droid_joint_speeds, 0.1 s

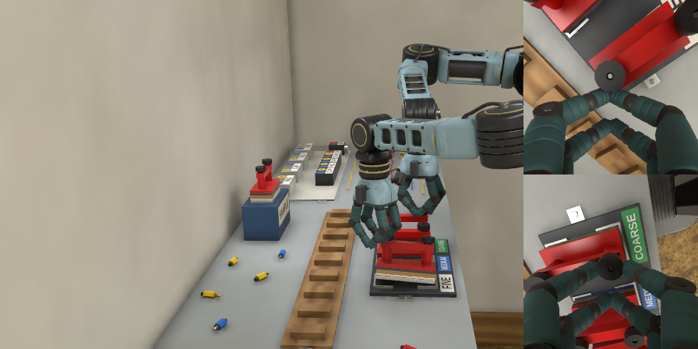R joints 97 11 -104 106 -87 76 110, 357 37 102, 0 0 -100, -96 28 0, 19, tips 17 -17 130, 19 18 131, -19 5 127, -19 -5 127. L joints 85 62 -91 111 -95 85 -169, 448 254 104, 0 -1 -100, -78 62 -1, 0, tips 19 4 125, 19 -6 126, -19 -5 126, -19 5 126. Torso joints 741. Base. Camera 387 1659 596, 19 -95 -24, -98 -18 -6

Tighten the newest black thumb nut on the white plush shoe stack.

[0.00, 0.00, 0.00, 0.00, 0.00, 0.00, 0.00, 0.96, 0.001, -0.027, 0.023, 0.000, 0.040, 0.045, 0.000, 0.029, 0.030, 0.000, -0.035, 0.029, 0.00, 0.00, 0.00, 0.00, 0.00, 0.00, 0.00, 1.00, 0.000, 0.081, 0.047, 0.000, -0.112, 0.082, 0.000, -0.110, 0.081, 0.000, 0.100, 0.081, 0.000, 0.000, 0.000, 0.00]
